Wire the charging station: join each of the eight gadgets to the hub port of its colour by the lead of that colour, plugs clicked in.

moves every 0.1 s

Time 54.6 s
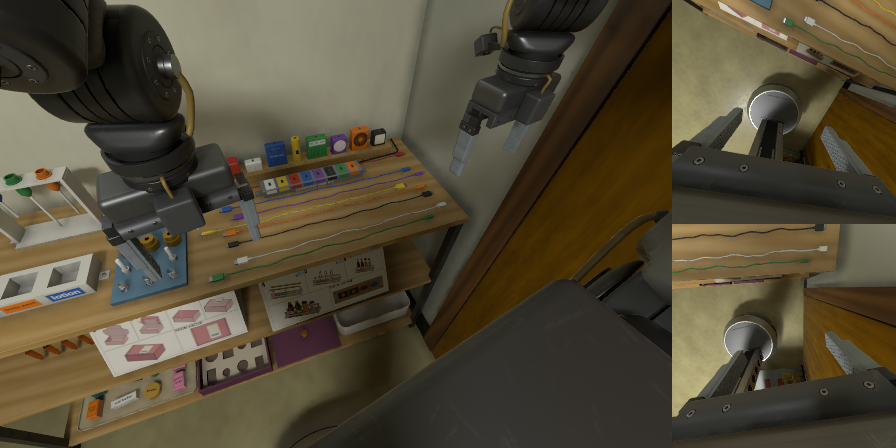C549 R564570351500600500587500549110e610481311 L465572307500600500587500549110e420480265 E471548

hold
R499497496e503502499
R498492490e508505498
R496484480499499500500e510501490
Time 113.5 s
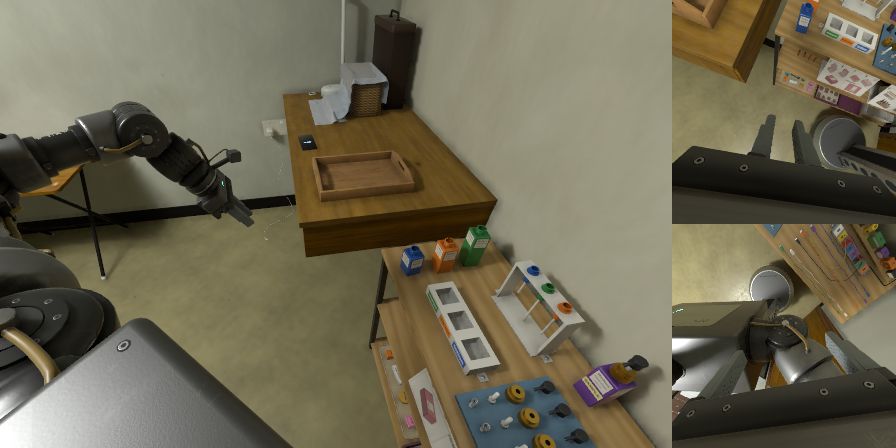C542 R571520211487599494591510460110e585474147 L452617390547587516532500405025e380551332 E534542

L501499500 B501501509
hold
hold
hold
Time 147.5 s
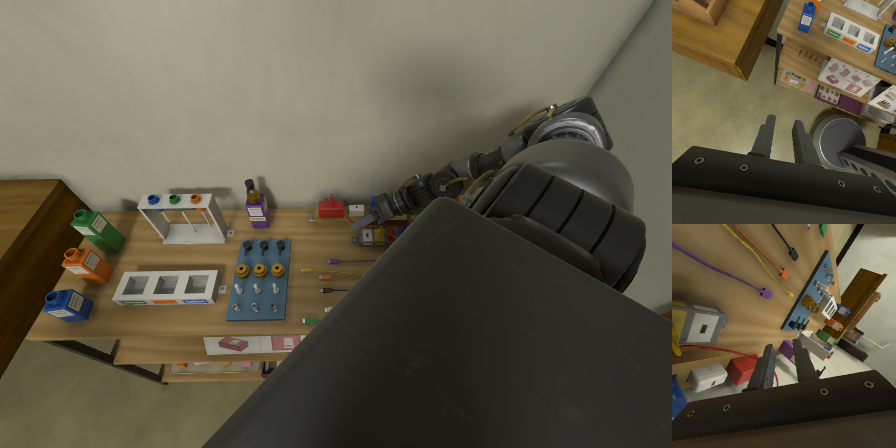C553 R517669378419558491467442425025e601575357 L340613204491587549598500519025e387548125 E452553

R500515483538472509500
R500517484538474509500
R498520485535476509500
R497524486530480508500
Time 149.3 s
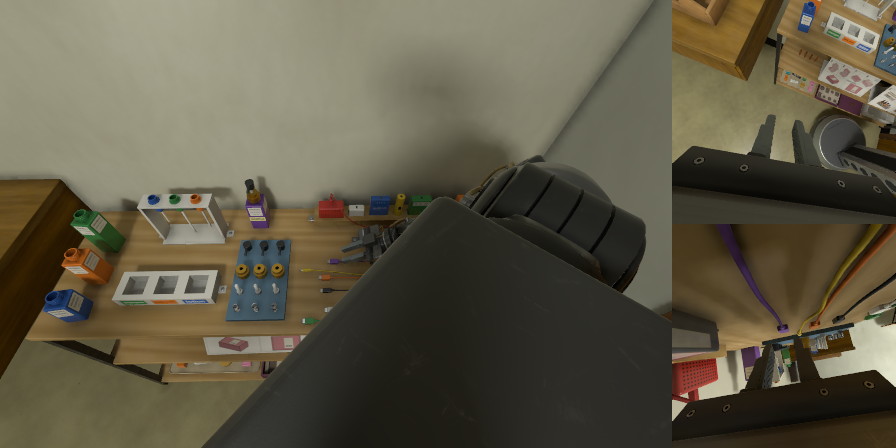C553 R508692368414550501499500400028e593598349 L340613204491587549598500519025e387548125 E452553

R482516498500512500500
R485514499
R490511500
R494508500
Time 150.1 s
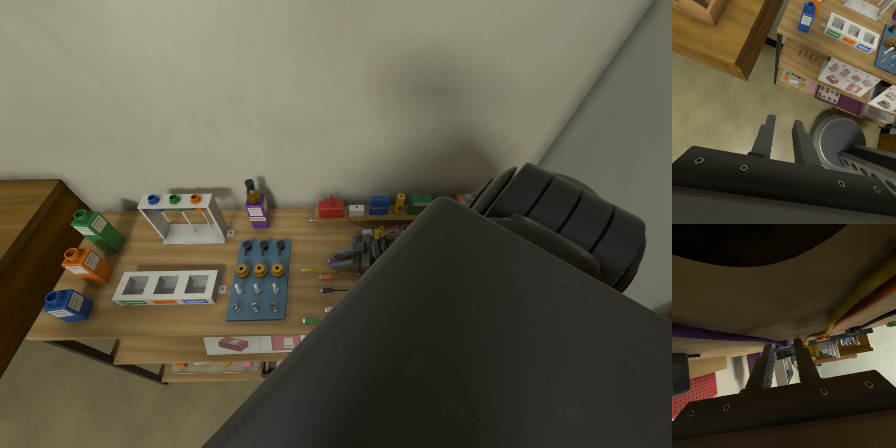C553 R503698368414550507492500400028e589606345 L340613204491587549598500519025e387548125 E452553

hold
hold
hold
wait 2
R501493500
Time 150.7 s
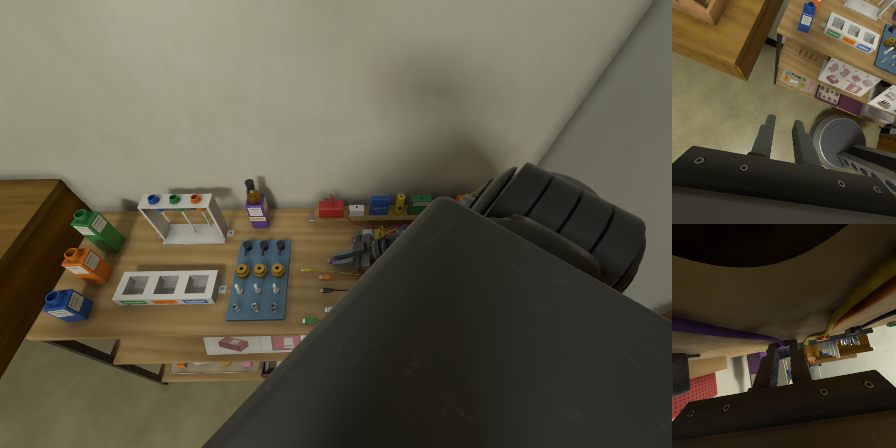C553 R503698368414550507492500400016e589606345 L340613204491587549598500519025e387548125 E452553

R502483500
R504467500498501499500
R506455499494503498500
R509448500482511496500
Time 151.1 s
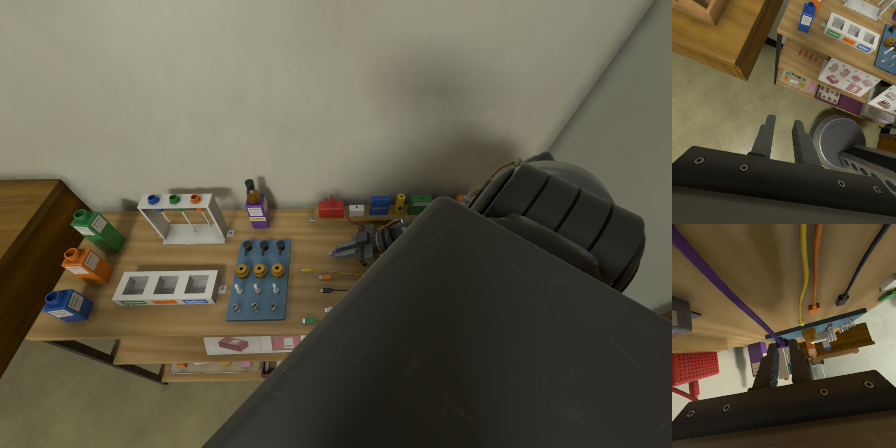C553 R504684368415553507488495401016e595596349 L340613204491587549598500519025e387548124 E452553

R512449501470518495500
R516455503463524495500
R519461505461527496500
R524468507461528496500
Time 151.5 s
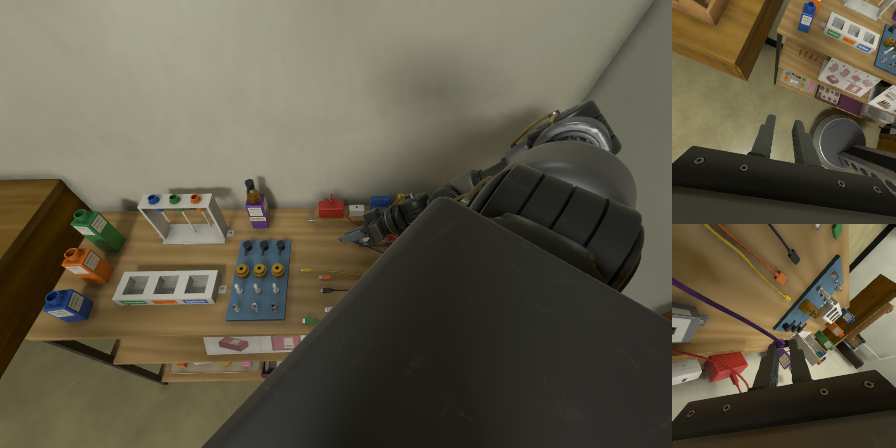C553 R511666369421561506456451424016e603576355 L340613204491587549598500519025e387548125 E452553

R529473509462529496500
R534479511462531495500
R537484512463532495500
R538490513464532495500
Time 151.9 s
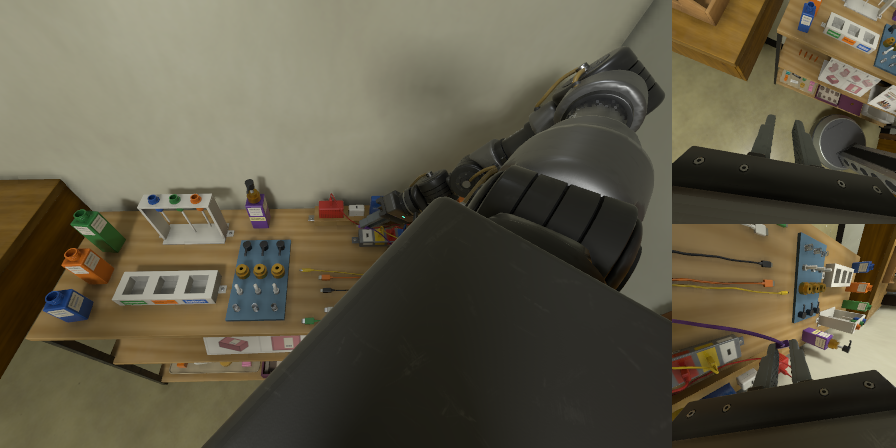C553 R525658374428569504431430481016e605557358 L340613204491587549598500519025e387548125 E452553

R540496514465533494500
R541500514466534494500
R541503514467535494500
R541506515468536494500
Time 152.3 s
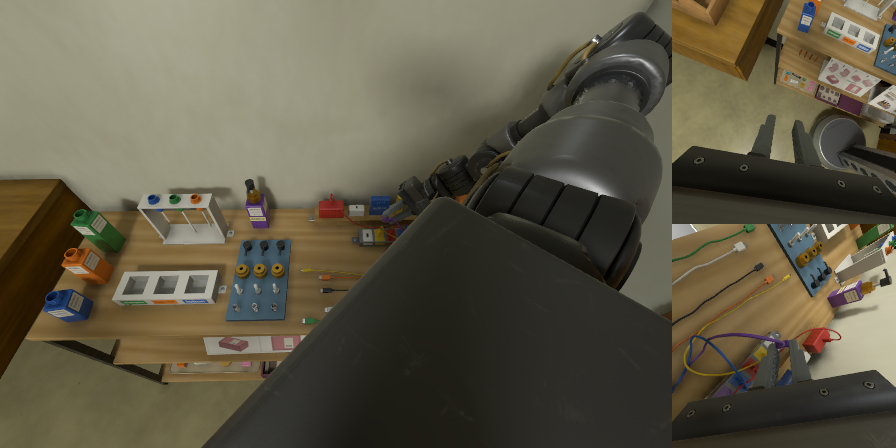C553 R541658379435576502433442546016e605547359 L340613204491587549598500519025e387548125 E452553

R540508514469536494500
R540510514470537494500
R540513514470538493500
R538519513472538493500
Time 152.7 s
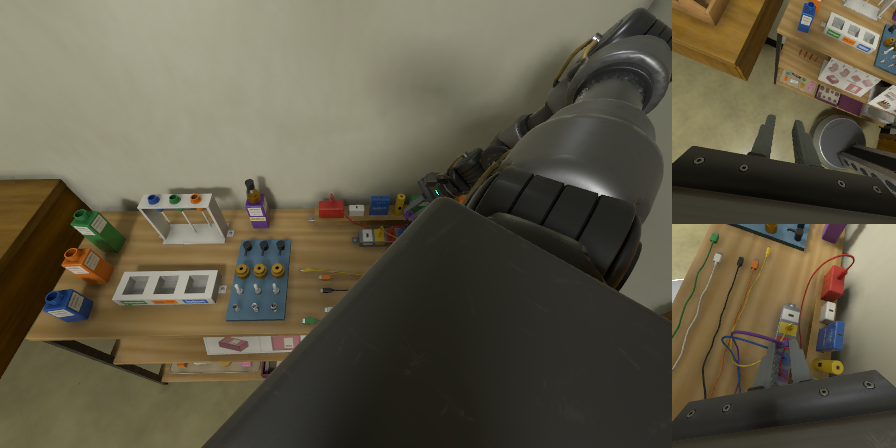C553 R557663385443582500465476591016e605546359 L340613204491587549598500519025e387548125 E452553

R536526512475537492500
R530534510482528494500
R522538508489517496500
R513538504494508498500
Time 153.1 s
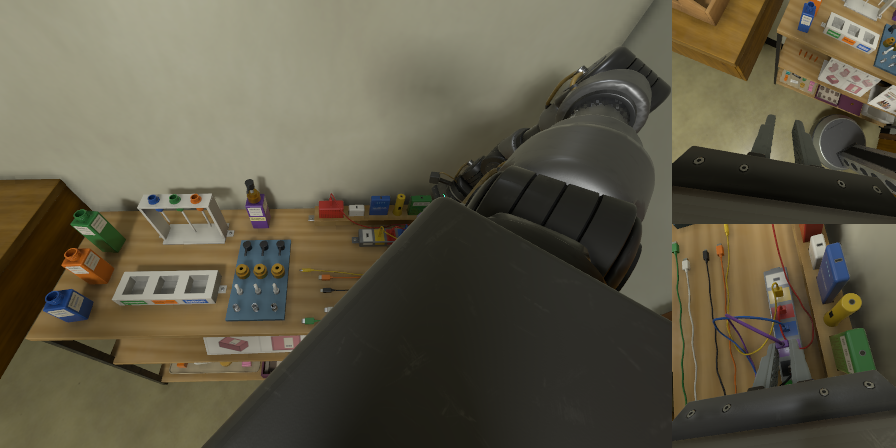C553 R568677389449586499498500600016e606557357 L340613204491587549598500519025e387548125 E452553

R506532502
R501523501
R499515500
R500507500
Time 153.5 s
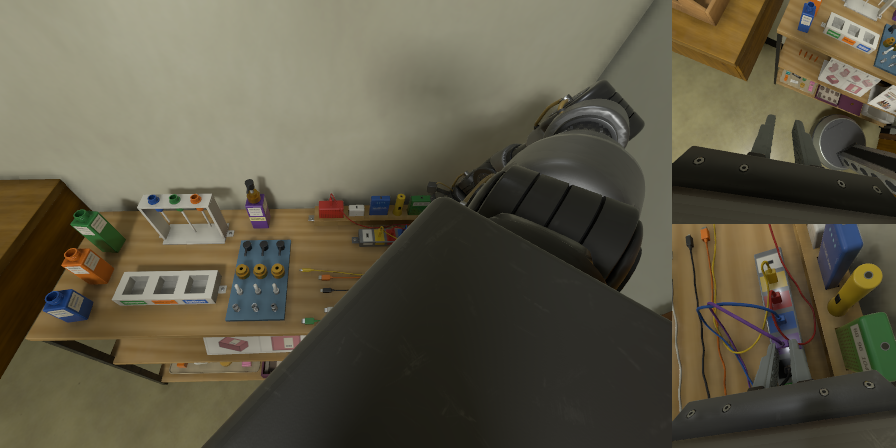C553 R569685389450586499498501600016e605568355 L340613204491587549598500519025e387548124 E452553

hold
hold
hold
hold
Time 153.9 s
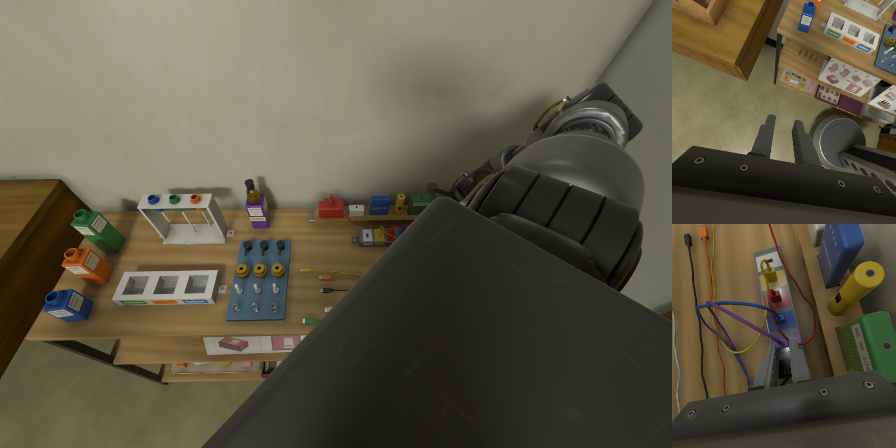C553 R569685389450586499498500600016e605569355 L340613204491587549598500519025e387548125 E452553

hold
hold
R500501500
R500502500
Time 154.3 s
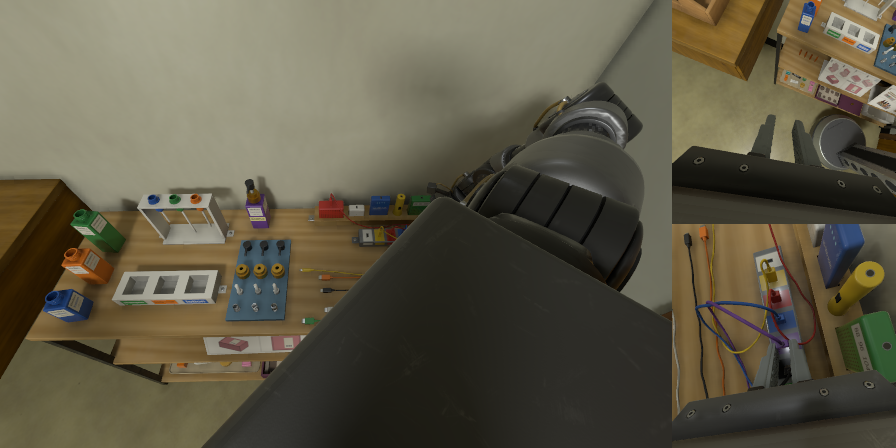C553 R569686389450586499498500600016e605569355 L340613204491587549598500519025e387548125 E452553

R499504500
R500505501501500499500
R500506500
R500506500
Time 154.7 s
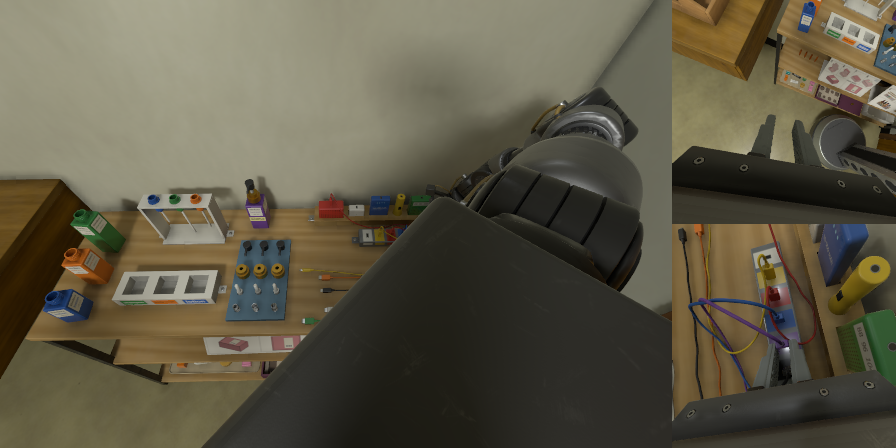C553 R569688389450587500498499600016e605570355 L340613204491587549598500519025e387548125 E452553

R500506499
R500506500
R501507500
R501508499499500500500
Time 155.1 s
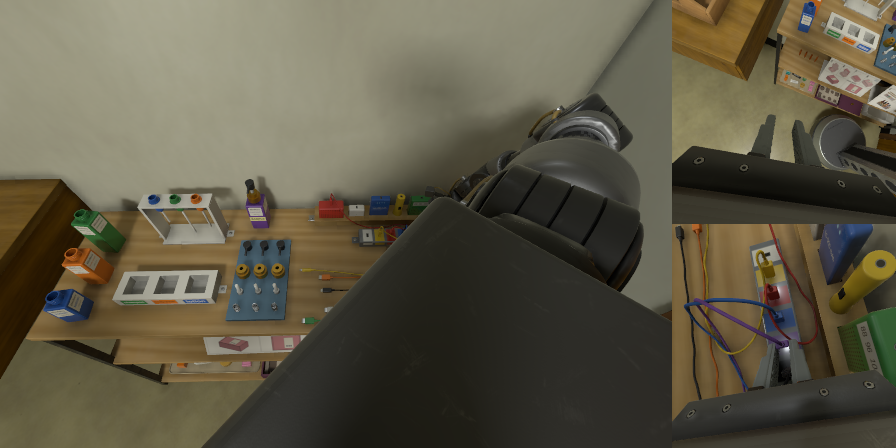C553 R569689390450586500498499600016e604573355 L340613204491587549598500519025e388548125 E452553

R501509499
R501511499
R501511499
R501513499
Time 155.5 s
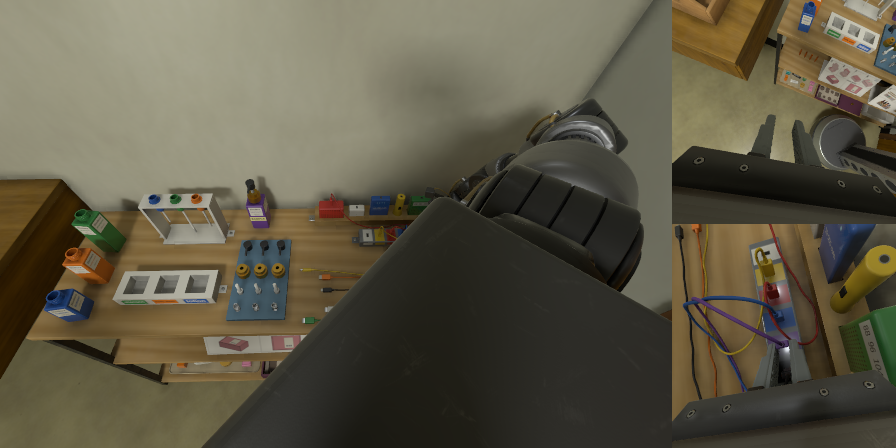C553 R569690390449586500498499600016e604575355 L340614204491587549598500519025e388548126 E452553

R501515499
R501502502500500500500
R501502501499500499500
hold
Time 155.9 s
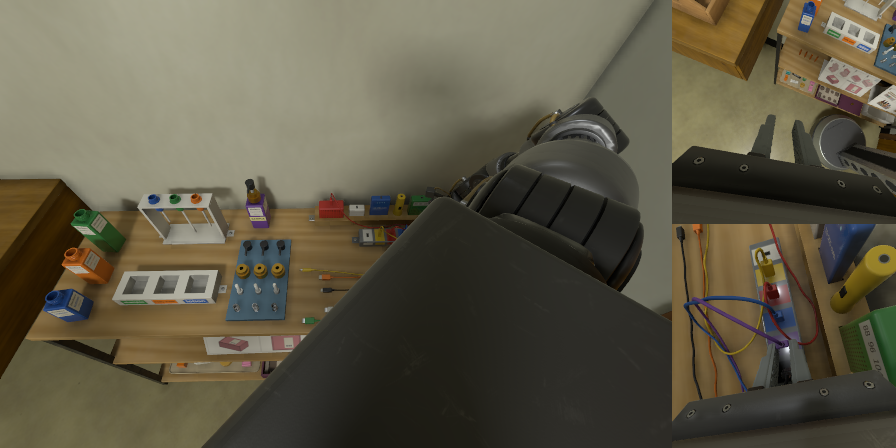C553 R569690390449586499498500600016e604574355 L340613204491587549598500519025e388548125 E452553

hold
hold
hold
R501500499500500499500
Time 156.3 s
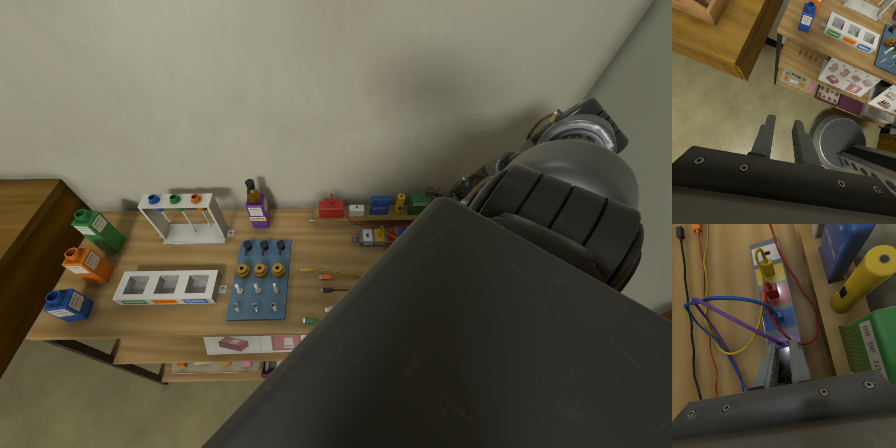C553 R569690390449586499498500600016e604574355 L340613204491587549598500519025e388548125 E452553

R501499499
R501498499
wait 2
R500499499
hold
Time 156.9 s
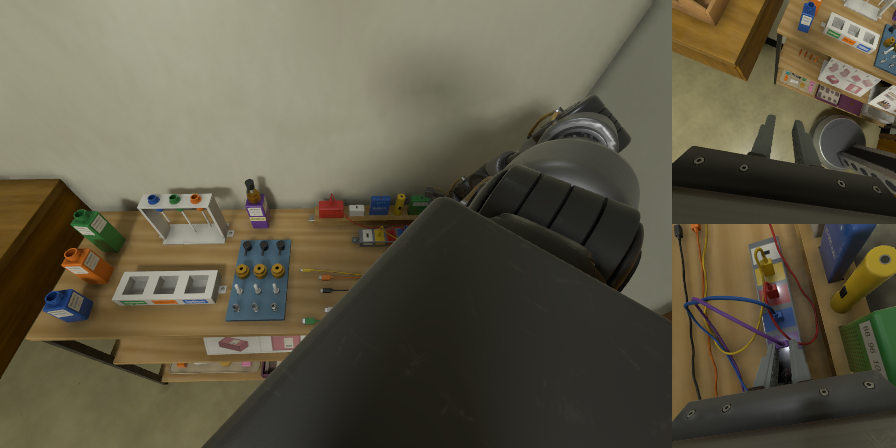C553 R569690389450587499498500600016e604573354 L340613204491587549598500519025e387548124 E452553

hold
hold
R500500500500500500500
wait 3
R500500500500500500510
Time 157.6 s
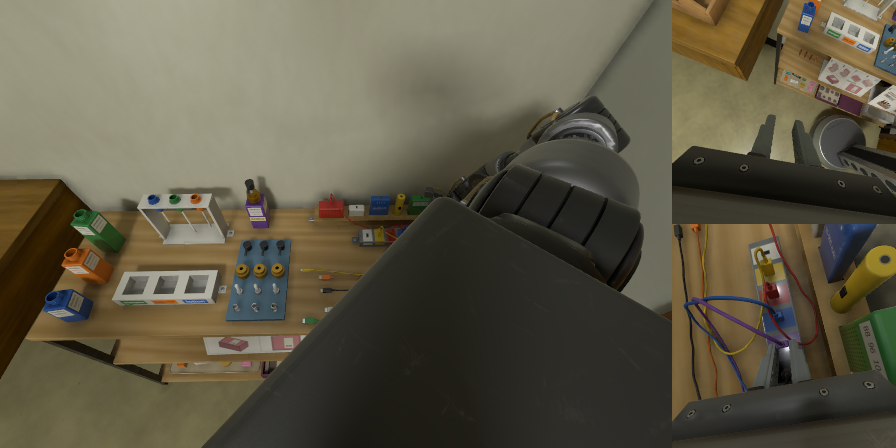C553 R569690389450587499498500600016e604574355 L340613204491587549598500519025e387548125 E452553

R500500500500500500509
hold
hold
R501498500
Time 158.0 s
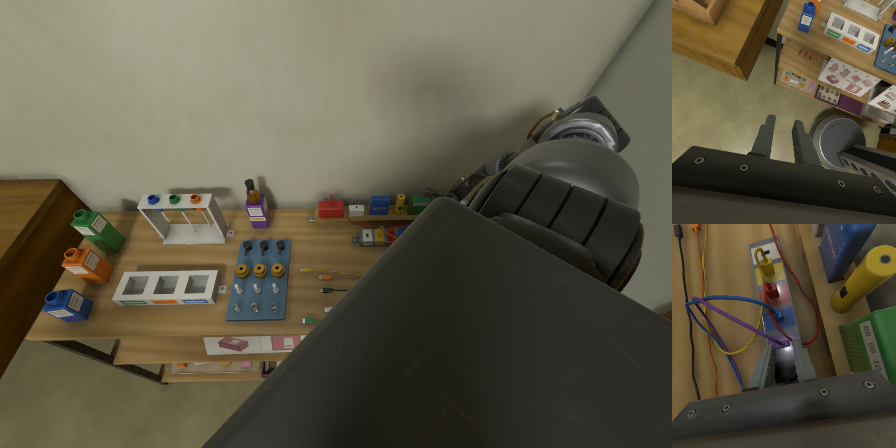C553 R569690389450587499498500600025e604574355 L340613204491587549598500519025e387548125 E452553

R503490499
R505479499
R504465498500499500500
R498455495502495501500
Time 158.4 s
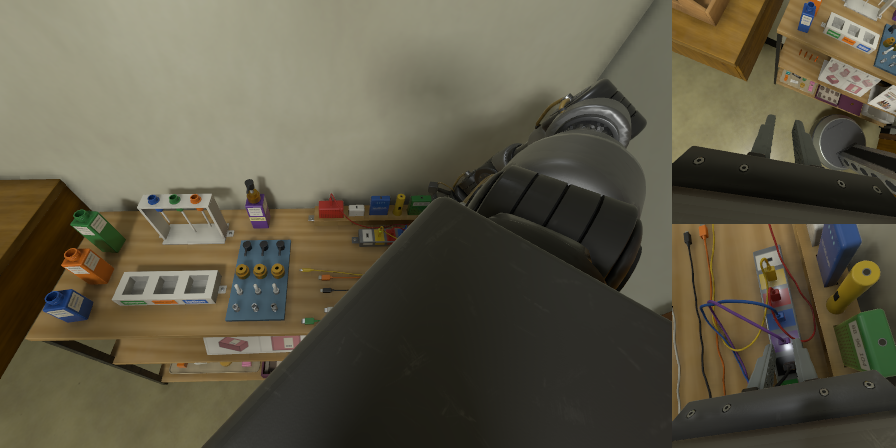C553 R570683389450587499498500600025e605565356 L340613204491587549598500519025e387548124 E452553

R482456489510483504500
R468465483518471507500
R461479482523463509500
R461489484526461509500
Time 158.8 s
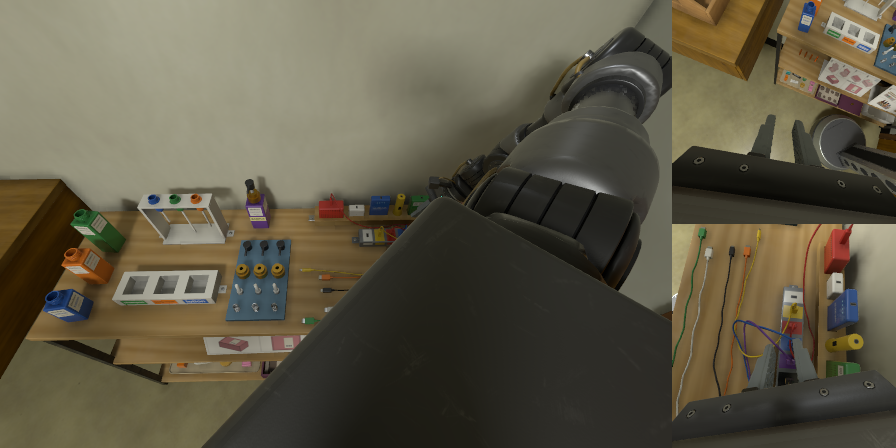C553 R560668384444583499466478591025e605551358 L340613204491587549598500519025e388548125 E452553

R462497486528461509500
R463500486529462508500
R462501486530462508500
R462501486531463508500
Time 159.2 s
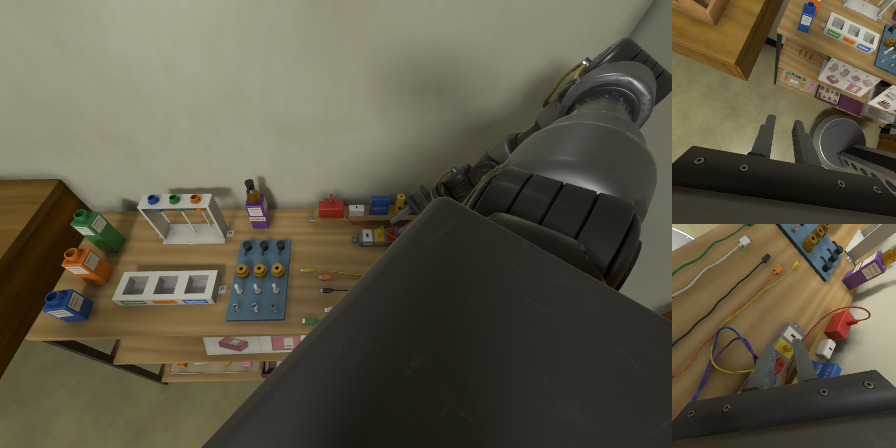C553 R545668378436577499432444547025e605555358 L340613204491587549598500519025e387548124 E452553

R462502485532464509500
R462503485533464509500
R462503486535465508500
R463502486535467508500
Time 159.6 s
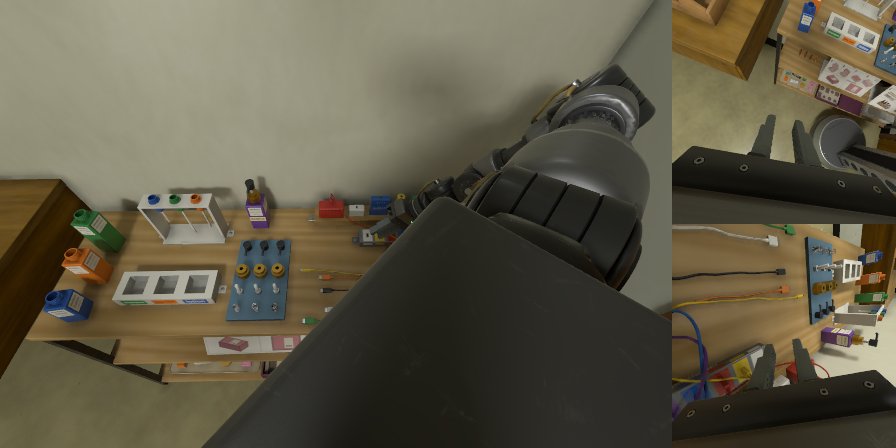C553 R530669372428569498432429482025e605564356 L340613204491587549598500519025e387548125 E452553

R463503486536468509500
R463505486537468509500
R463507487537470508500
R464508487538471508500
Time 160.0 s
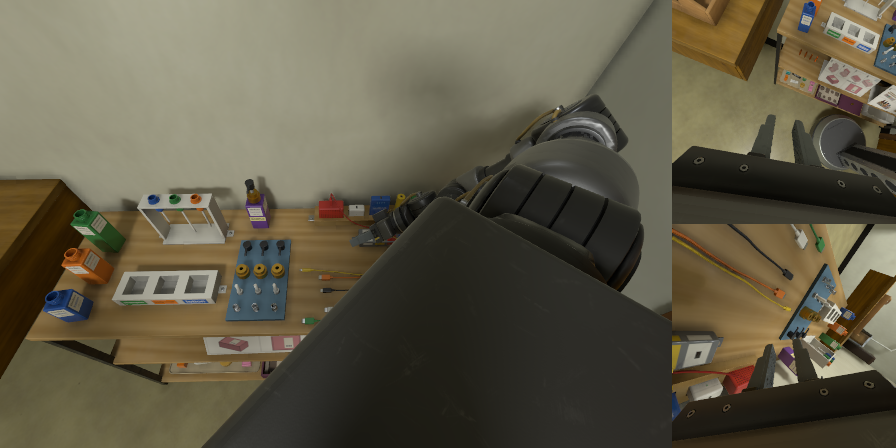C553 R515671366421561498461447425025e603575355 L340613204491587549598500519025e387548125 E452553

R466511488538472508500
R467515489537474508500
R467522490531479508500
R469527491523485506500
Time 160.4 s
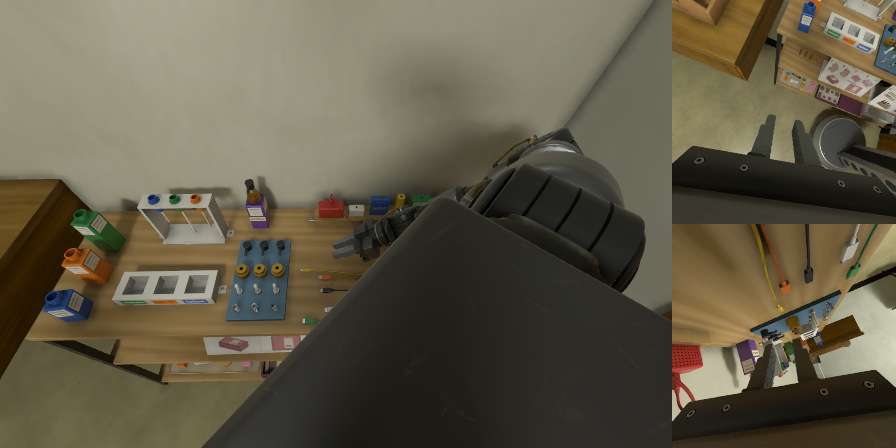C553 R501677362415553497496489401025e597589352 L340613204491587549598500519025e387548125 E452553

R476529494513492504500
R484526497
R492521499
R495514500
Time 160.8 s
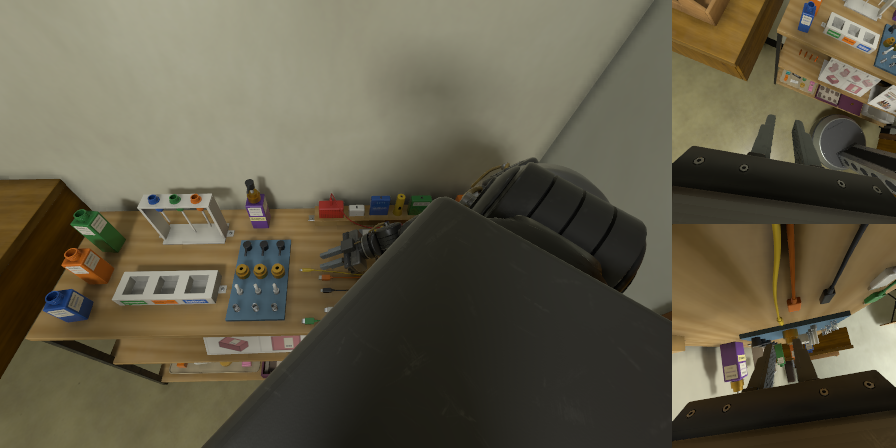C553 R493687360413550497504500400025e590601349 L340613204491587549598500519025e388548125 E452553

hold
hold
hold
hold
hold
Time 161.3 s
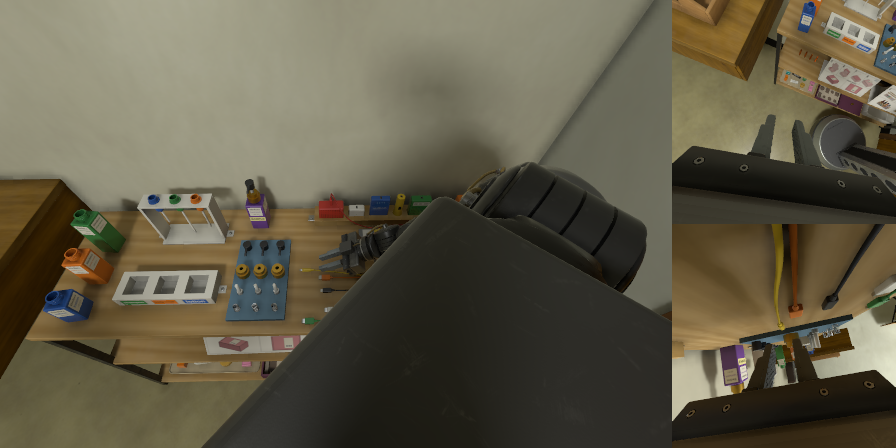C553 R493689360414550497503500400025e589602349 L340613204491587549598500519025e387548125 E452553

R494504500500500500494
R488508500500501500500
R481513500
R478516500500502500500
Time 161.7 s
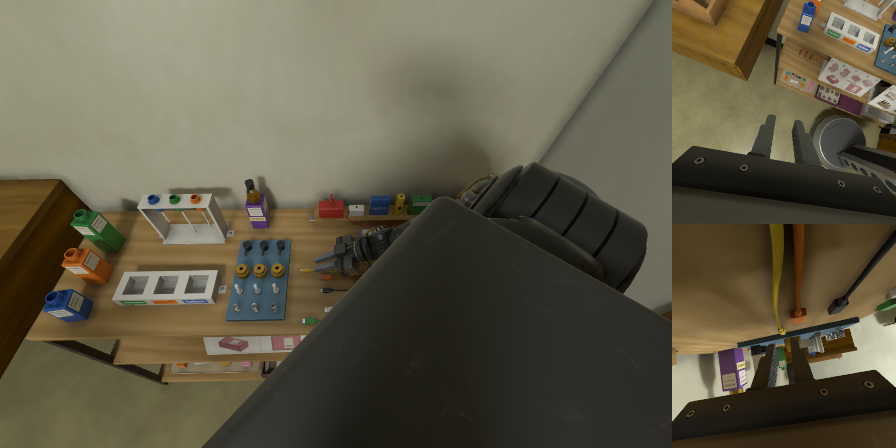C553 R488692360414550498502500400019e586605348 L340613204491587549598500519025e387548125 E452553

R479517500
R485515500
R491510501
R495507500
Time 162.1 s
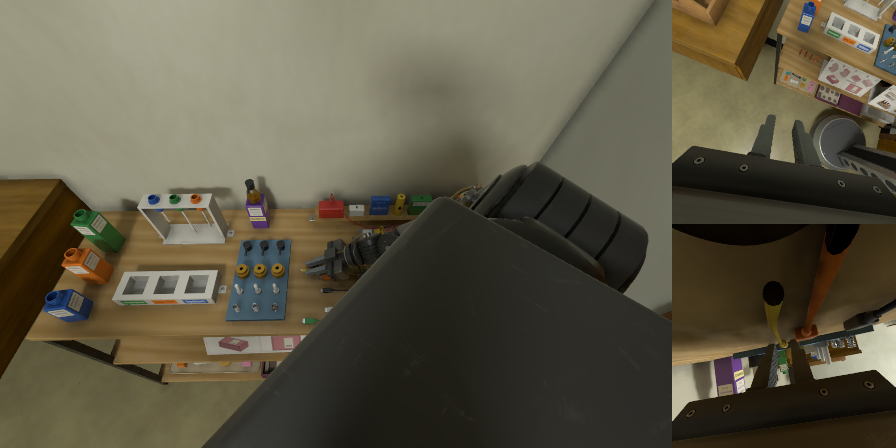C553 R482698360413550499501500400019e579612346 L340613204491587549598500519025e388548125 E452553

hold
hold
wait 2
R499502500500500500481
hold
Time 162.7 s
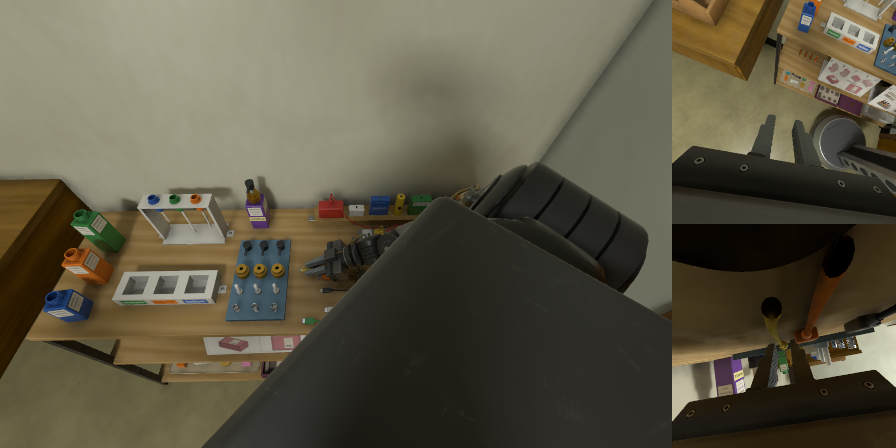C553 R482698361413550499501500400019e578612346 L340613204491587549598500519025e387548125 E452553

hold
hold
hold
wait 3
R500493501
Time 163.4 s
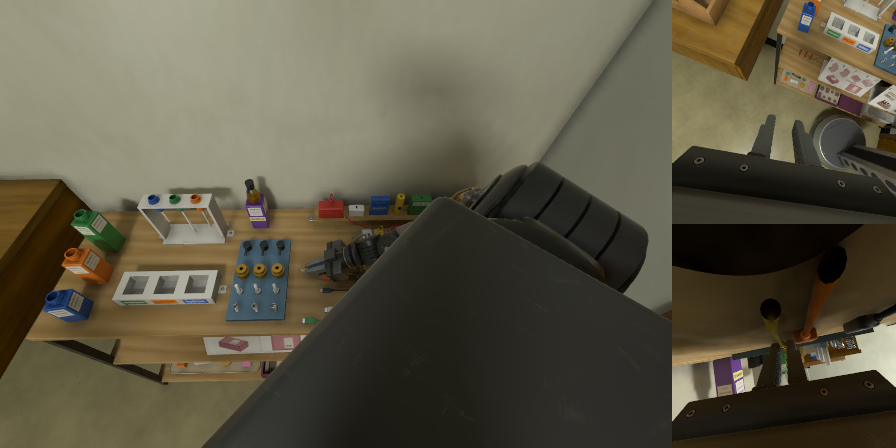C553 R482698360413550499501500400010e578612346 L340613204491587549598500519025e387548125 E452553

R501483501
R503466501499501498500
R505454500496504497500
R507445501485513495500
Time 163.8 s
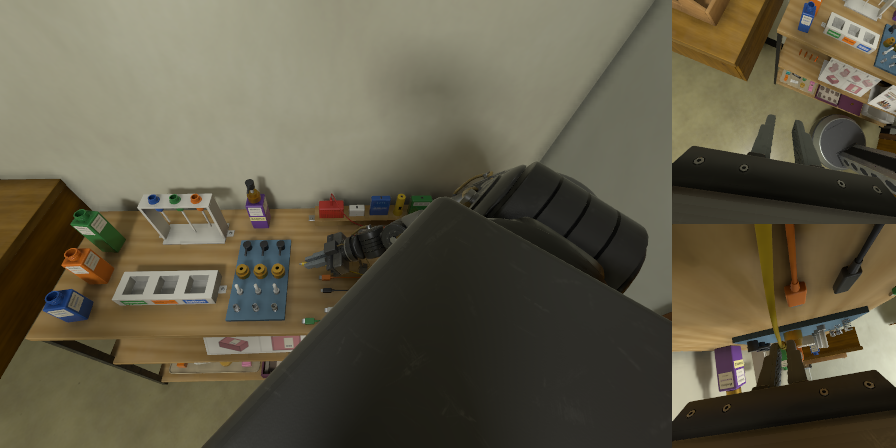C553 R483686360415552500499498400010e585604350 L340613204491587549598500519025e388548124 E452553

R508445502474522493500
R510449504466528493500
R512457506464530494500
R516463510464533495500
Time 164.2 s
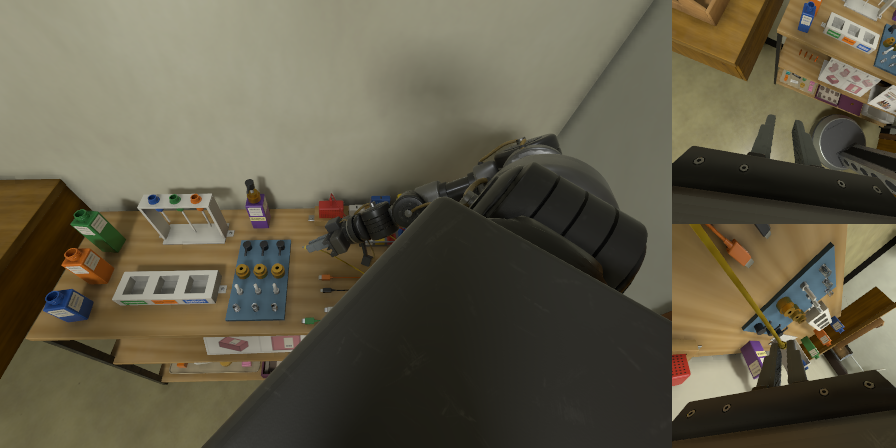C553 R487666362421561506464461415010e594588355 L340613204491587549598500519025e387548125 E452553

R520465513465534496500
R525470516466535497500
R528475519467536498500
R531480522467538498500
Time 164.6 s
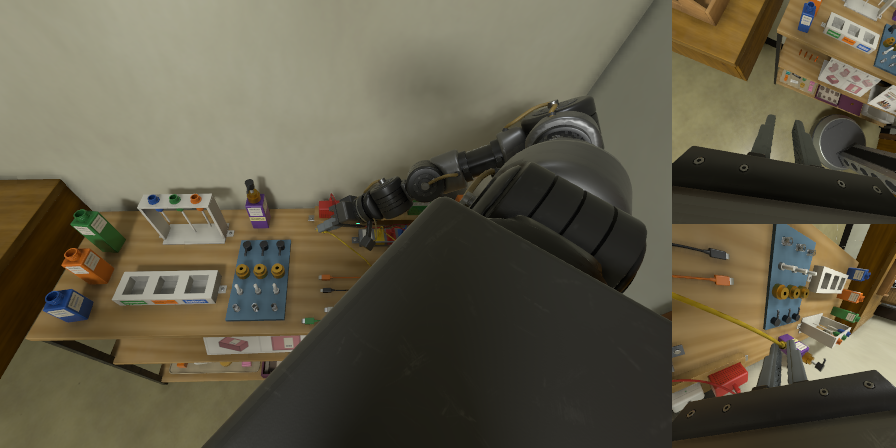C553 R496654368428569512432435467010e600572358 L340613204491587549598500519025e387548125 E452553

R533485523469538499500
R535490525470539499500
R535494526471540500500
R536497526472541501500
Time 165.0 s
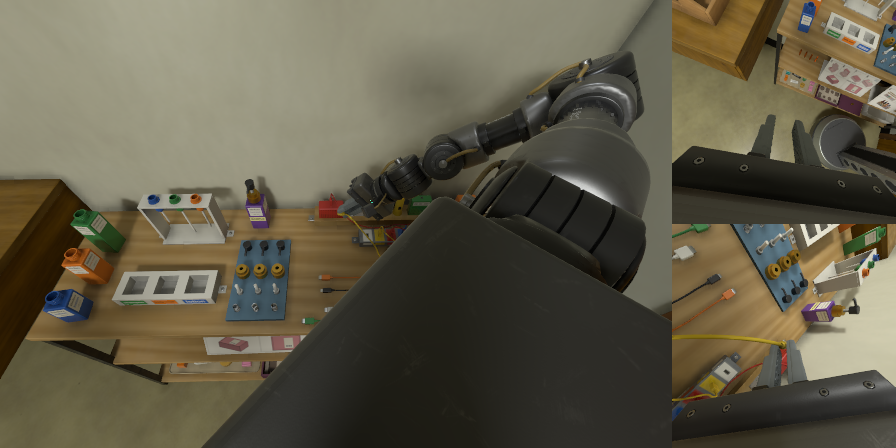C553 R510649378437576517431435534010e603557359 L340613204491587549598500519025e387548125 E452553

R536499527473541502500
R536500527475542503500
R536500527476543503500
R537499526477544504500
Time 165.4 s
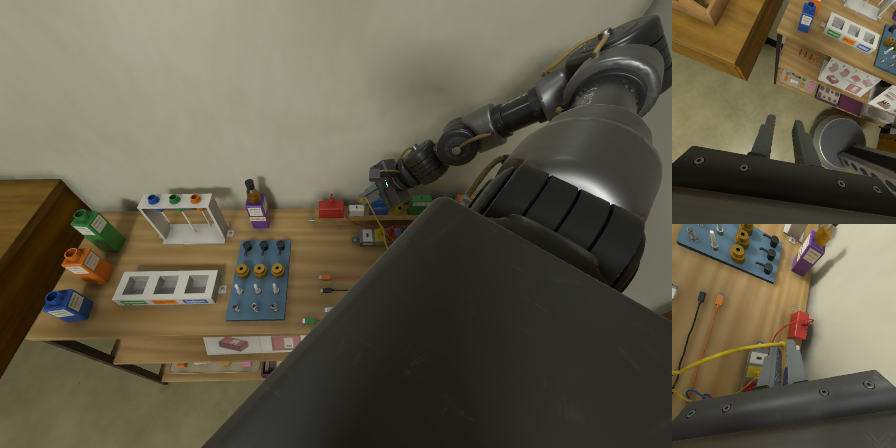C553 R522649387445580523463452579010e604547359 L340613204491587549598500519025e387548125 E452553

R537499526478544505500
R536500526480544506500
R536502527481544506500
R539505529483544507500
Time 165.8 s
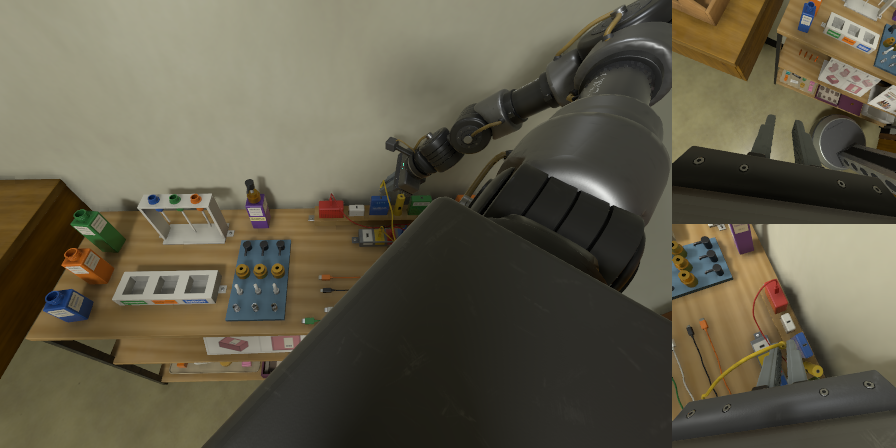C553 R539649399456585529528482594010e604541359 L340613204491587549598500519025e387548125 E452553

R540509529485542507500
R538517528490532505500
R533524524494520502500
R522529515
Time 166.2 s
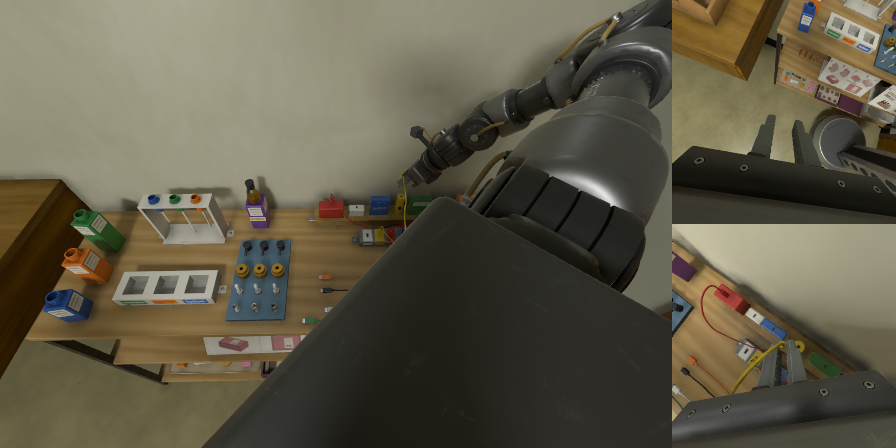C553 R554655410464587534567499574010e604544359 L340613204491587549598500519025e387548125 E452553

R512529508499503500500
R504524502
R501516500
hold
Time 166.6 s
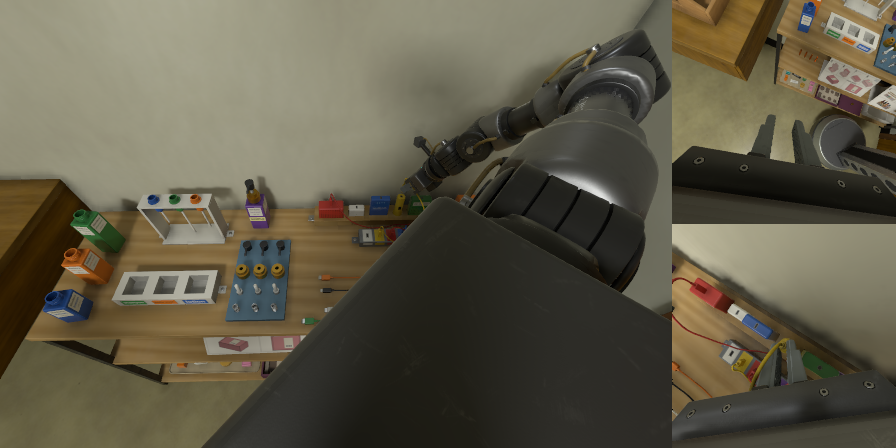C553 R557665412465587534569500572010e604553359 L340613204491587549598500519025e387548124 E452553

R500502500
hold
hold
hold
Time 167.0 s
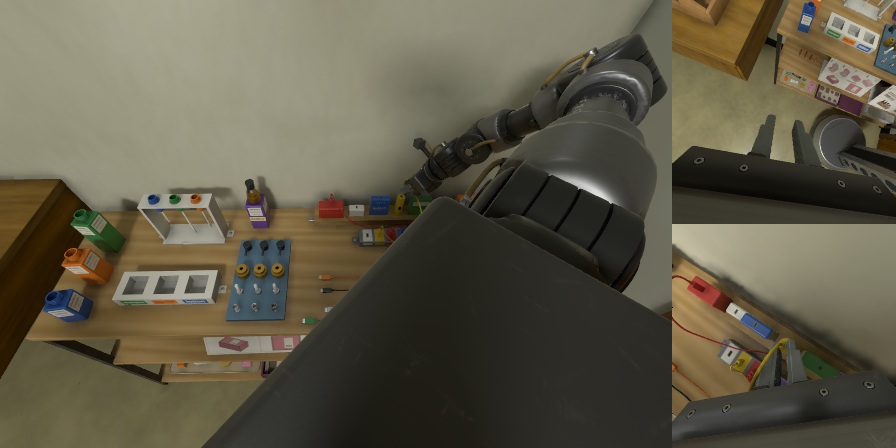C553 R557665412465587534569499572010e604554359 L340613204491587549598500519025e387548125 E452553

hold
hold
hold
hold
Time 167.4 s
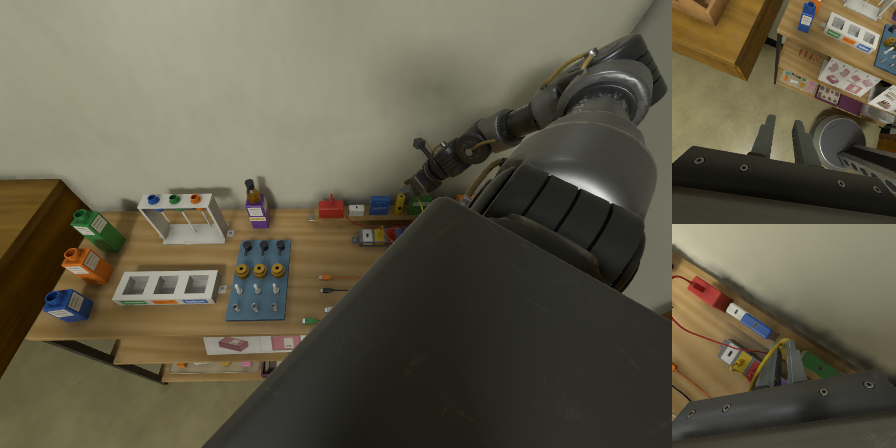C553 R557665412465587534569499572010e604554359 L340613204491587549598500519025e387548125 E452553

hold
R500501500
R500503500
R500505500500500501500
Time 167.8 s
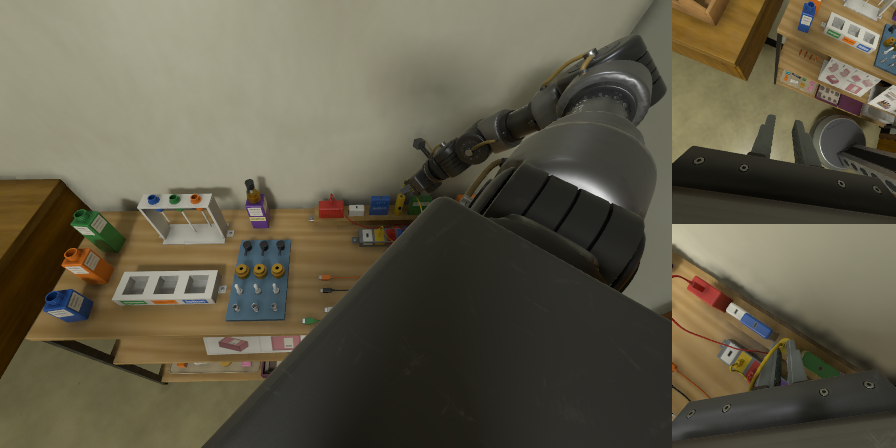C553 R557666412465587534569499572010e604554359 L340613204491587549598500519025e387548125 E452553

R500506500
R501507500
R501506500
R500506500
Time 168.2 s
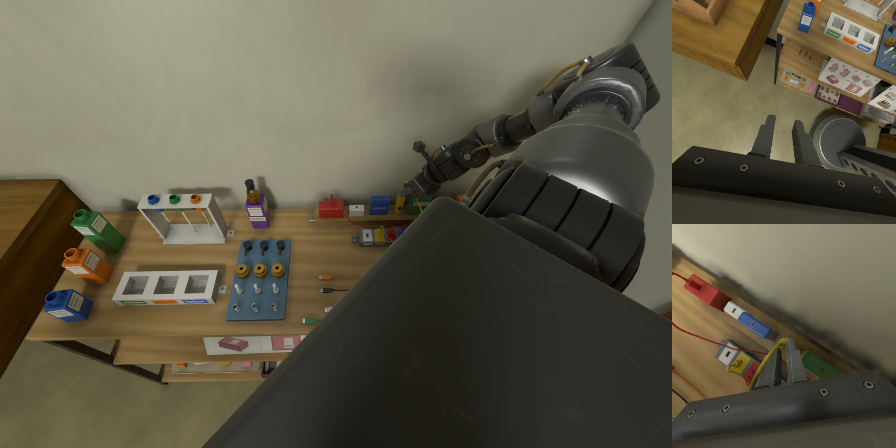C553 R557668412464587534569500572010e604556359 L340613204491587549598500519025e387548125 E452553

R500506500
R500507499
R500508500
R501510500
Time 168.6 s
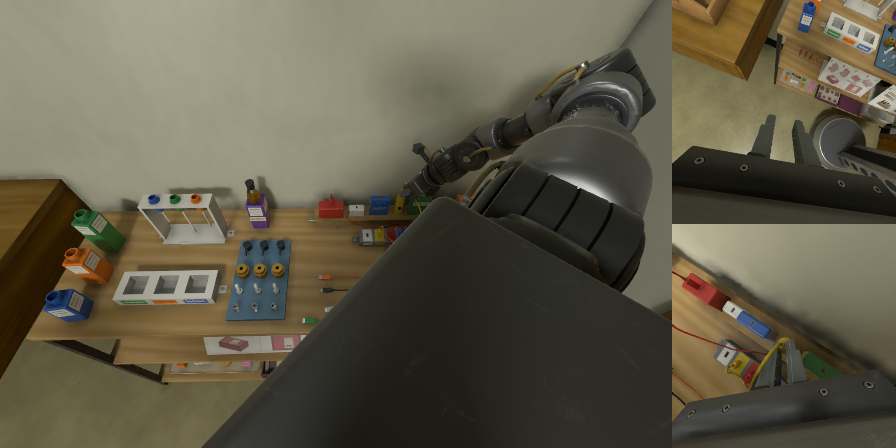C553 R557669413464587535569500572010e604558359 L340613204491587549598500519025e387548125 E452553

R500511500
R500512500
R500512500
R501515500
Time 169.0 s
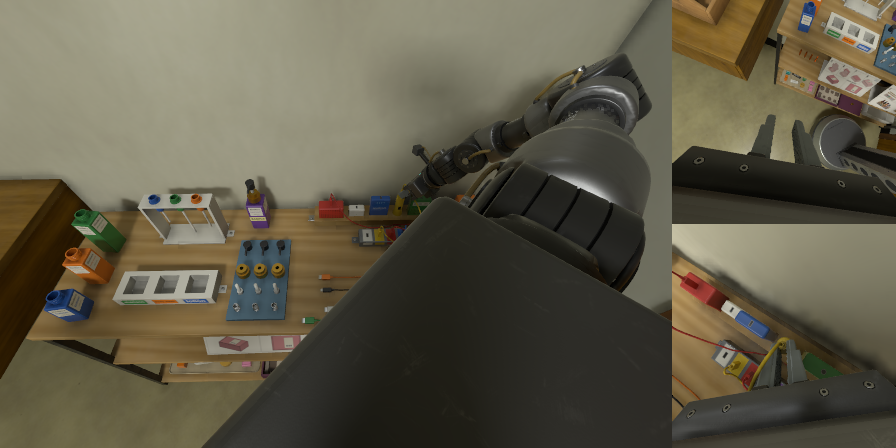C553 R557670413464586535569500572010e604560359 L340614204491587549598500519025e388548126 E452553

R500502501499500500500
R501502501499500499500
R500502502
hold
